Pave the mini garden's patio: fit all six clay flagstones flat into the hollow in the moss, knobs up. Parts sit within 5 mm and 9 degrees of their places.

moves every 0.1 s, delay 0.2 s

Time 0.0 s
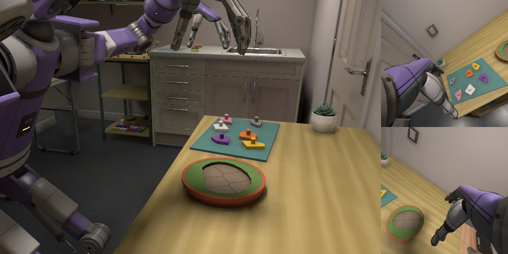C521 R508515387500600500597500475096t515488623i521606624m504606625r487607622e441498339 L515527507500600500403500525096t515512623i521394624m504394625r487393622e451525556

hold
B502502503
B508509510
B516517520
B522525529
B526530534
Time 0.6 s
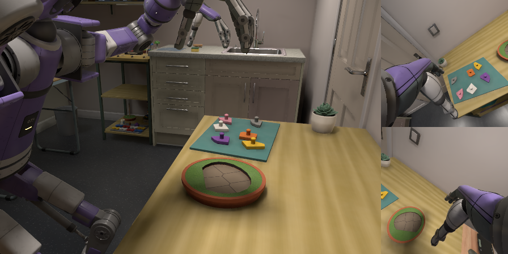C521 R511515391500600500597500477096t515488623i521606624m504606625r487607622e444498341 L515526510500600500403500523096t515512623i521394624m504394625r487393622e452525558

B527531535
B526529534
B521524528
B515517520
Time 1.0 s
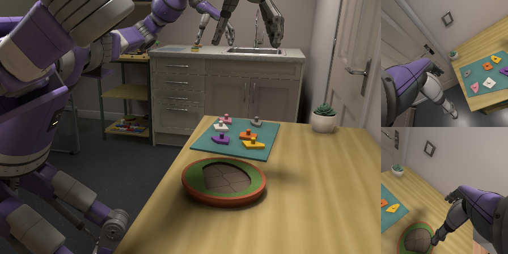C521 R531515415500600500599500487096t515488623i521606624m504606625r487607622e467498357 L522527534500600500401500513096t515512623i521394624m504394625r487393622e454525573

B508509511
hold
hold
hold
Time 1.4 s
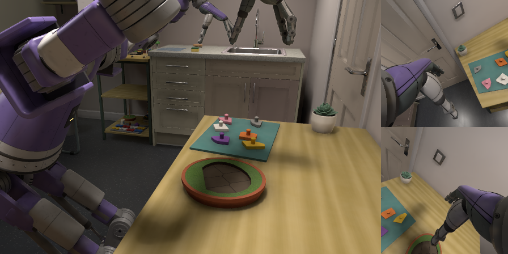C521 R539515428500600500600500492096t515488623i521606624m504606625r487607622e481498368 L525527547500600500400500508096t515512623i521394624m504394625r487393622e454525583

hold
hold
hold
hold
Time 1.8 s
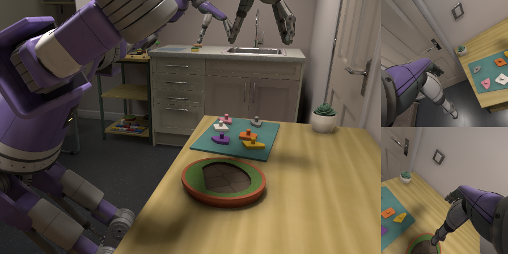C521 R539515427500600500600500492096t515488623i521606624m504606625r487607622e481498368 L524527546500600500400500508096t515512623i521394624m504394625r487393622e454525583

L500500504
L499500509
L498500519
L497500530
L496500538
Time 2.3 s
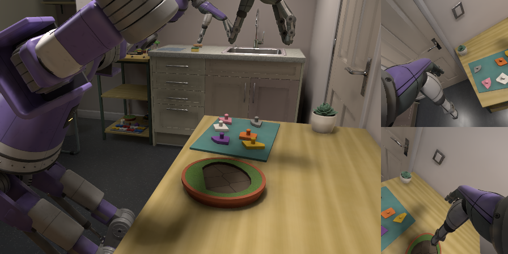C521 R539515427500600500600500492096t515488623i521606624m504606625r487607622e481498368 L524527547500600500400500508096t515512623i521394624m504394625r487393622e453525583

L496500542
L496500543
L496500541
L497500532
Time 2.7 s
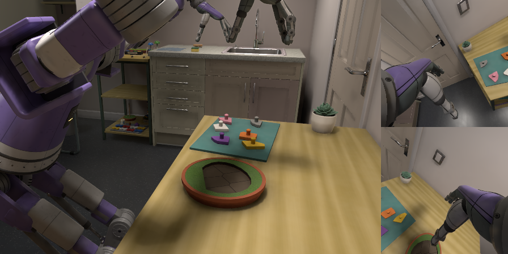C521 R539515427500600500600500492096t515488623i521606624m504606625r487607622e481498368 L523527563500600500400500508096t515512623i521394624m504394625r487393622e444524585

L498500522
L499500511
L499500504
hold
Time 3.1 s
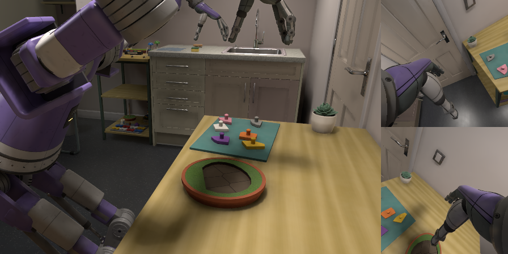C521 R539515427500600500600500492096t515488623i521606624m504606625r487607622e481498368 L522527577500600500400500508096t515512623i521394624m504394625r487393622e439523586

L500500500
hold
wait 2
R499502503502500501500
R498504507504499502500
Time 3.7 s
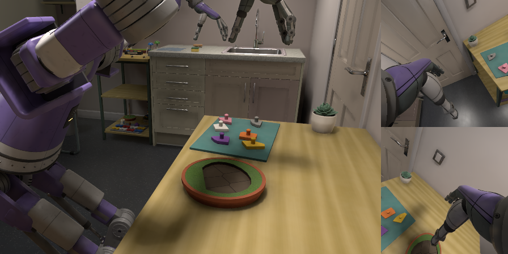C521 R539515427500600500600500492096t515488623i521606624m504606625r487607622e481498368 L521527578500600500400500508096t515512623i521394624m504394625r487393622e439523586

R497507511507498504500
R495510516511497506500e501505498
R493511520514497508500e501507497
R490511524517496510500e502509497
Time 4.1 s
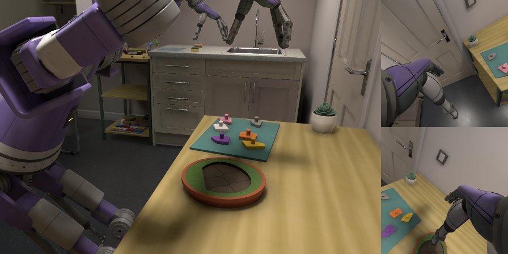C521 R537517431496600508600505495096t515488623i521606624m504606625r487607622e482499368 L521527578500600500400500508096t515512623i521394624m504394625r487393622e439523586

R488511528520497512500e503512497
R485508532523498514500e504515497
R483504534526498517500e504516497
R481499535529499520500e502516495
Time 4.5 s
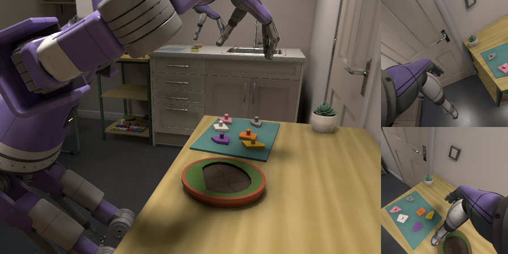C521 R532522443479592533598521503096t515488623i521606624m504606625r487607622e482503367 L521527578500600500400500508096t515512623i521394624m504394625r487393622e439523586

R480492535532501523500e502518495
R481484533534503527500e502520495
R484477528535504530500e502523495
R490469522537506534500e501526494
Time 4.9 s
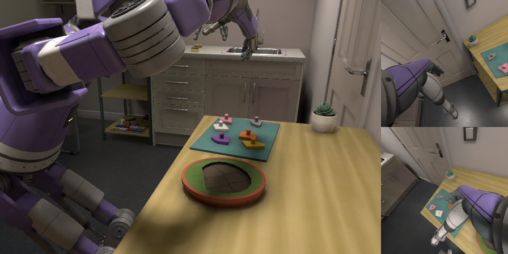C521 R523519459455559567587546518096t515488623i521606624m504606625r487607622e484510365 L521527578500600500400500508096t515512623i521394624m504394625r487393622e439523586

R498463514537507538500e499525493
R508461505537508541500e500524496
R519459497537510546500e499526496
R528463488535510548500e497525495
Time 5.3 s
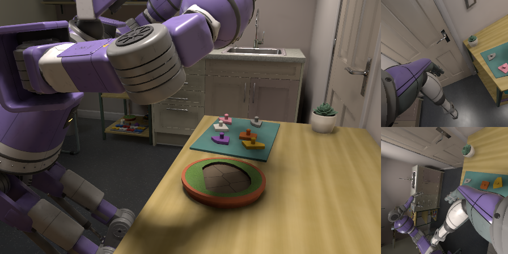C521 R519502469450489586558569543096t515488623i521606624m504606625r487607622e485520363 L521527578500600500400500508096t515512623i521394624m504394625r487393622e439523586

R535469483534508550500e498523497
R538474482533505552500e499518499
R535481486529502551500e501512502
R532489492526499552500e502508503
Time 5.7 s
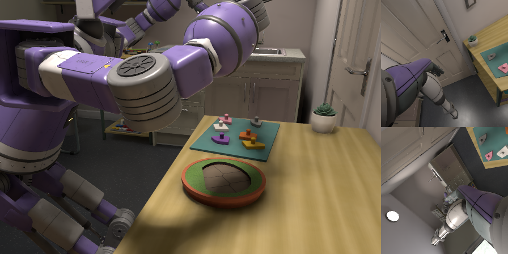C521 R534484463493426567515565574096t515488623i521606624m504606625r487607622e484530362 L521527578500600500400500508096t515512623i521394624m504394625r487393622e439523586

R529498498523496552500e505506507
R527508504521494552500e506505508
R522518509518493552500e506503508
R517528512515492552500
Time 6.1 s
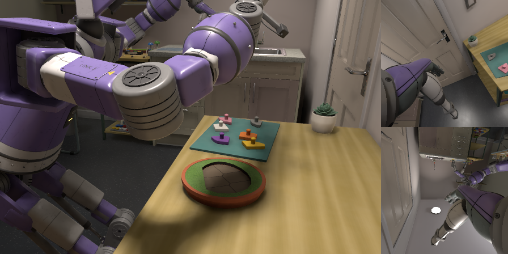C521 R550481459554425538474528592096t515488623i521606624m504606625r487607622e485534363 L521527578500600500400500508096t515512623i521394624m504394625r487393622e439523586

R512536515513492553500e505501507
R508544516509494554500e505499507
R503550515504496555500e504496505
R499552511500499554500e505492506
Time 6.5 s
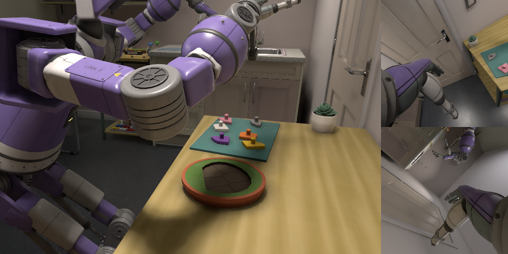C521 R558496464591477535461480590096t515488623i521606624m504606625r487607622e487535366 L521527578500600500400500508096t515512623i521394624m504394625r487393622e439523586

R494550505496502549500e504490505
R490546499494504545500
R485539495492504540500
R480535493492504537500
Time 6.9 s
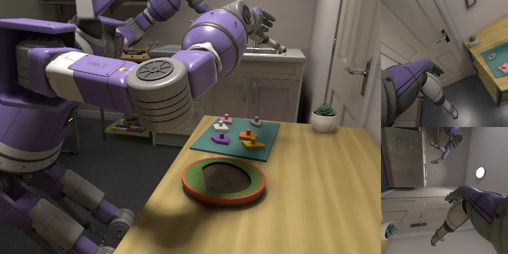C521 R557521468581547534486459590096t515488623i521606624m504606625r487607622e489533369 L521527578500600500400500508096t515512623i521394624m504394625r487393622e439523586

R477529492491505534500
R475524491491505530500
R475519490491504526500
R475516490491504524500
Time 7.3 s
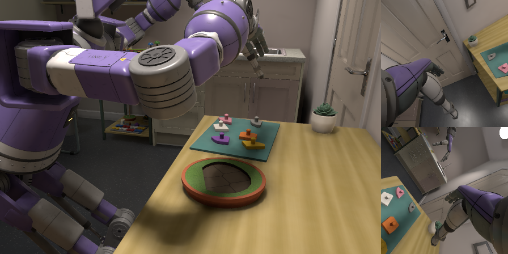C521 R547536464547586521512470595096t515488623i521606624m504606625r487607622e490528370 L521527578500600500400500508096t515512623i521394624m504394625r487393622e439523586

R477511491492503521500
R480508492493502517500
R483505492494502514500
R486504493495502511500
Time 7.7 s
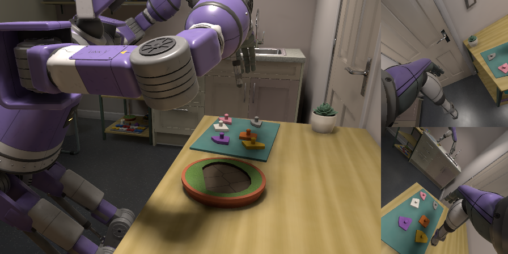C521 R535543460516598508525488596096t515488623i521606624m504606625r487607622e491524371 L521527578500600500400500508096t515512623i521394624m504394625r487393622e439523586

R489503495496501508500
R494501497497501505500
R498500499
hold
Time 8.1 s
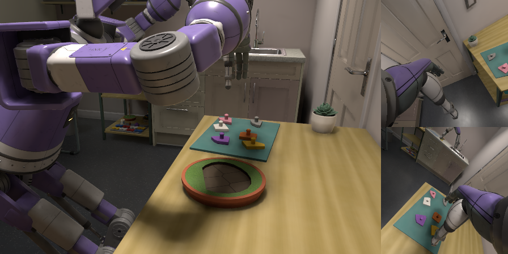C521 R529545457501600501528499596096t515488623i521606624m504606625r487607622e491523372 L521527578500600500400500508096t515512623i521394624m504394625r487393622e439523586

R500500500
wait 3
Ri501500500r500489501
Ri502500500m501500500r500458494
Rm502500500r502436467
Ri502500500m502500500r503447447
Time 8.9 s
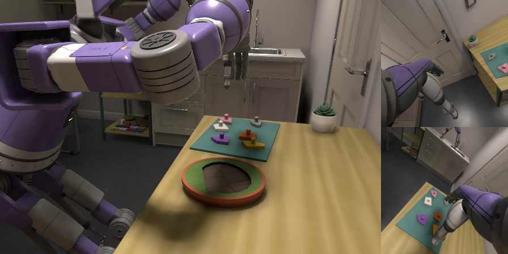C521 R528545457500600500528500596096t515488623i521606624m504606625r488605622e491522372 L521527578500600500400500508096t515512623i521394624m504394625r487393622e439523586

Rr502475456
Rr501495477
Rr500499493
Ri500498501r500500495
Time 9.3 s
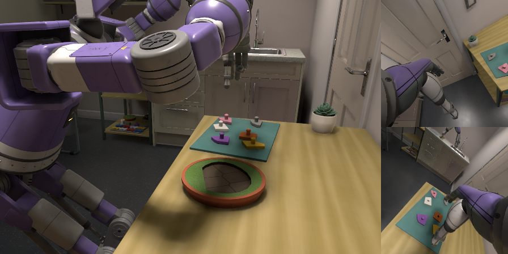C521 R528545457500600500528500596096t515488623i524605624m506606625r490540575e491522372 L521527578500600500400500508096t515512623i521394624m504394625r487393622e439523586

R500502501500499500500t500506501i500491501m500494500r500501496
R499505502500497500500t500511501i500486501m500488500
R498513505500493500500t500511501i500488500m500488500
R497523509500488500500t500512500i500490499m500488500
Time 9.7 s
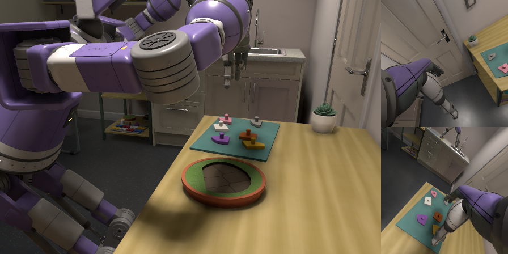C521 R528545457500600500528500596096t515489623i524603625m506605625r490540567e491522372 L521527578500600500400500508096t515512623i521394624m504394625r487393622e439523586

R495534512500483500500t500513500i500489500m500488500
R494541515500480500500t500513500i500488500m500488500
R495545514500481500500t500513500i500487500m500488500
R496546513500483500500t500512500i500488500m500488500
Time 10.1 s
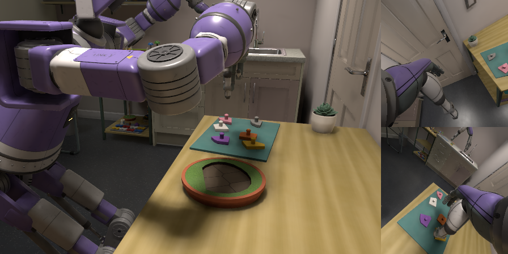C521 R527554460500600500511500599069t515504624i524587625m506590625r490540566e493529375 L521527578500600500400500508096t515512623i521394624m504394625r487393622e439523586

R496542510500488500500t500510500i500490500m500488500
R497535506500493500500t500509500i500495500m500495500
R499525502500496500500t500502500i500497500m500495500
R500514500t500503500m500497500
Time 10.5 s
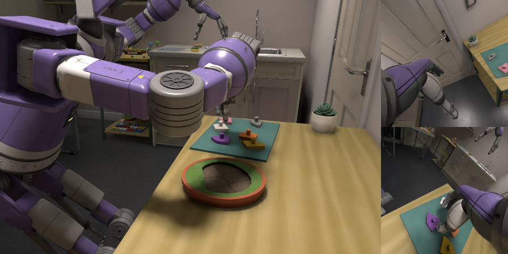C521 R525574466500600500486500599039t515519624i524571625m506574625r490540566e495540381 L521527578500600500400500508096t515512623i521394624m504394625r487393622e439523586

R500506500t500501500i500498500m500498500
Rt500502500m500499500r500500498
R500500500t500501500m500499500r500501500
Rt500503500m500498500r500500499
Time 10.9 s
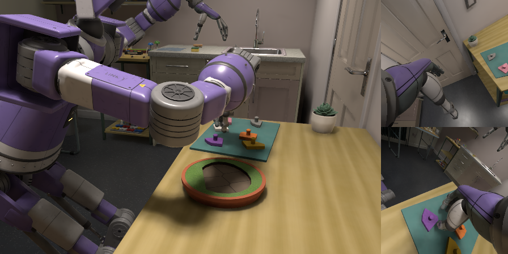C521 R525581466500600500483500598031t515523624i524568625m506570625r490540566e494545381 L521527578500600500400500508096t515512623i521394624m504394625r487393622e439523586

Rt500501500i500501500m500499500r500500501
R498500498500499500500
R494500496500496500500e499497496
R488500492500492500500
R482500488500488500500
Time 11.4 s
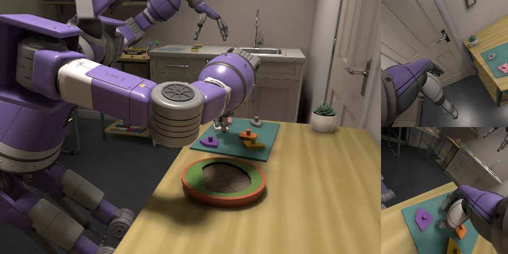C521 R524581466500600500482500598028t515525624i524568625m506568625r490540566e494545381 L521527578500600500400500508096t515512623i521394624m504394625r487393622e439523586

R482501488500488500500
R486502490499491500500
R492501495499495500500
R497500498500498500500
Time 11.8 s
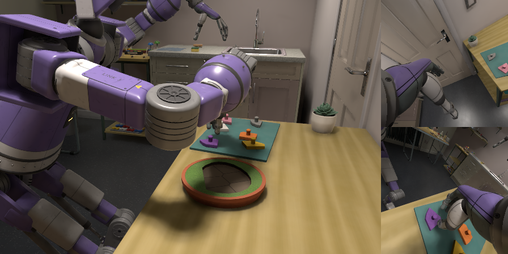C521 R518581462500600500468500595028t515525624i524569625m506568625r490540566e492545378 L521527578500600500400500508096t515512623i521394624m504394625r487393622e439523586

hold
hold
R501501500t500501500m500499500
R501505500500500501500t500505500i500495500m500495500
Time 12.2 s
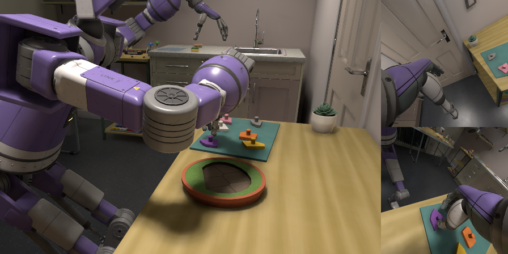C521 R516582460501600500463500593028t515525624i524569625m506568625r490540566e492545377 L521527578500600500400500508096t515512623i521394624m504394625r487393622e439523586

R501509500
R500511500t500505500i500495500m500495500
R500512500t500504500i500495500m500495500
R500510500t500504500i500495500m500495500
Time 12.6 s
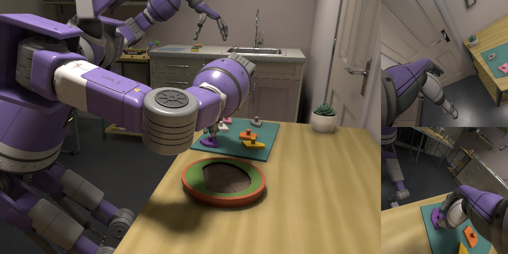C521 R516584460500600500463500593020t515529624i524564625m506564625r490540566e491546377 L521527578500600500400500508096t515512623i521394624m504394625r487393622e439523586

R500506500t500504500i500495500m500495500
Rt500505500i500495500m500495500
Rt500505500i500495500m500495500
Rt500505500i500494500m500495500
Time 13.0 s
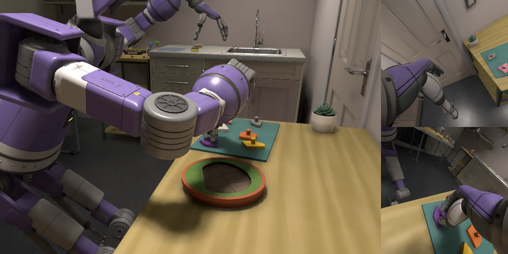C521 R516588460500600500463500593010t515533624i524559626m506558626r490540566e491548377 L521527578500600500400500508096t515512623i521394624m504394625r487393622e439523586

Rt500501499i500497499m500499499
Rt500504499i499498499m500498499r500500499
Ri499499499r500500498
Rt500505499r500500497
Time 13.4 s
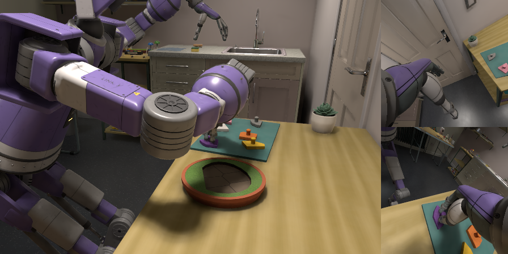C521 R516588460500600500463500593006t515534625i524555626m506556626r490540566e491548377 L521527578500600500400500508096t515512623i521394624m504394625r487393622e439523586

R500495500t500504499
R500488500
R500477498500501500500
R500468495500504500500e501481493
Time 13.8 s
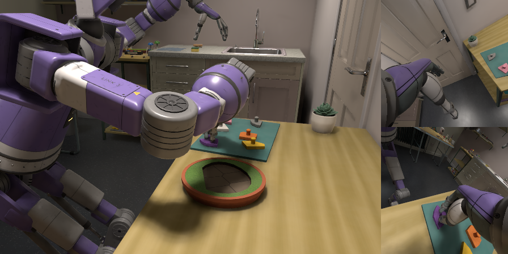C521 R516586460500600500463500593006t515535625i524556626m506556626r490540563e491548377 L521527578500600500400500508096t515512623i521394624m504394625r487393622e439523586

R499469486500511500500
R499475476500518500500
R499486466500525500500
R499494459500530500500
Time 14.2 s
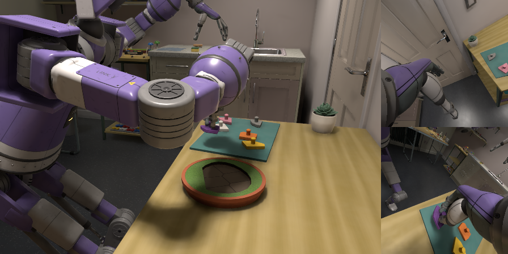C521 R516574456500600500475500597006t515535625i524556626m506556626r490540563e490542373 L521527578500600500400500508096t515512623i521394624m504394625r487393622e439523586

R498499455500533500500
R498501455500533501500
R499502455500533501500e457492465
R499503455500534500500e456490469
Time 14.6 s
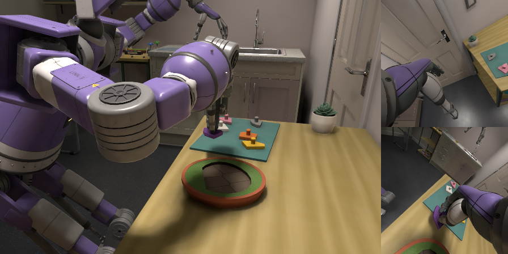C521 R515572438500600500519500598006t515535625i524556626m506556626r490540563e477539355 L521527578500600500400500508096t515512623i521394624m504394625r487393622e439523586

R498504458500532500500e458492475
R498505462500528500500
R499505473500520500500
R500505482500513500500
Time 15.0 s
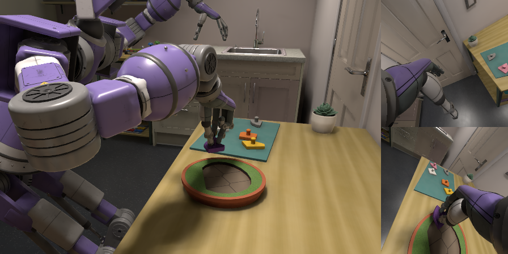C521 R515573419500600500563500578006t515535625i524556626m506556626r490540563e458536342 L521527578500600500400500508096t515512623i521394624m504394625r487393622e439523586

R500504492499506500500
R500502497499502501500
R500501500
R500500500500500500500
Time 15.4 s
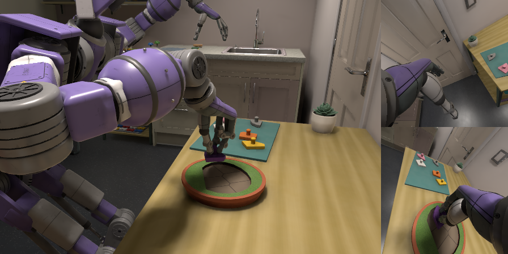C521 R514575413500600500575500566006t515535625i524556626m506556626r490540563e450535339 L521527578500600500400500508096t515512623i521394624m504394625r487393622e439523586

hold
hold
R500504500500500499500
R499508500501501499500
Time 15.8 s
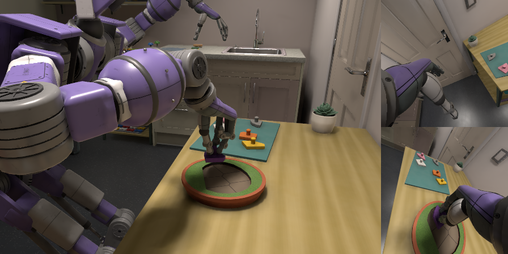C521 R514575412500600500575500566006t515535625i524556626m506556626r490540563e450535339 L521527578500600500400500508096t515512623i521394624m504394625r487393622e439523586

R498510500501501499500
R499510500
R499510500500501499500
R500509500
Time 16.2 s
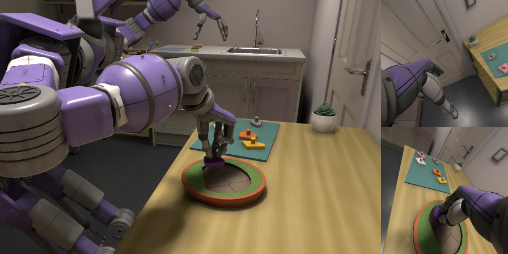C521 R514578413501600501576499565006t515535625i524556626m506556626r490540563e449536338 L521527578500600500400500508096t515512623i521394624m504394625r487393622e439523586

R500508500
R500507500
R499506501
R499505501
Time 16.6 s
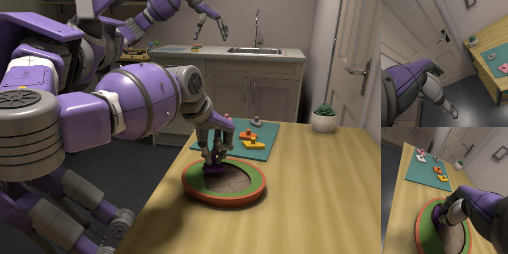C521 R514582412502600501577498564006t515535625i524556626m506556626r490540563e448537338 L521527578500600500400500508096t515512623i521394624m504394625r487393622e439523586

R499504501
R499503500
hold
hold
